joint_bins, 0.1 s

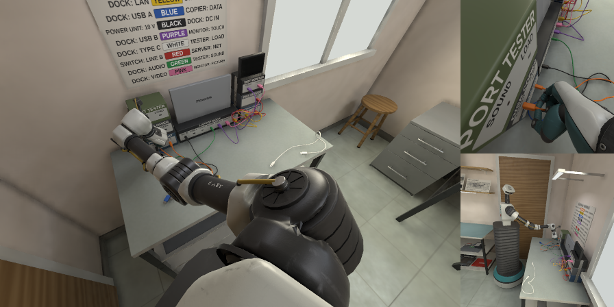R joints 49 6 44 -17 -77 129, 662 -362 907, 60 15 -79, -39 -80 -45, 0, tips 17 40 104, 19 52 106, 7 45 63, -11 43 56, -22 42 51. Torso joints 396. Base. Head -56 48. Camera 38 -67 1496, 36 -55 -75, -83 -56 1

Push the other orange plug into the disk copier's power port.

126 127 132 128 125 128 0 127 120 132 126 137 132 128 128 130 128 127 130 128 127 131 128 128 128 128 128 128
